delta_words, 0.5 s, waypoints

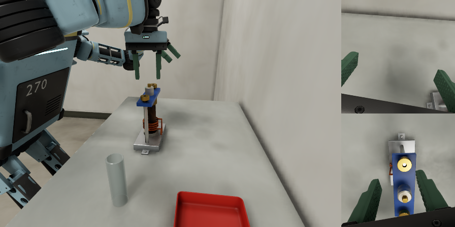R -67 138 575, 0 100 0, -100 0 -9, 51. L 14 132 883, 70 67 -24, -33 0 -94, 110. Base. Camera 1251, 0 42 91, 100 -1 0

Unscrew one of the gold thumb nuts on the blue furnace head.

R left 12 down 69 cw 9 L right 0 B500500500
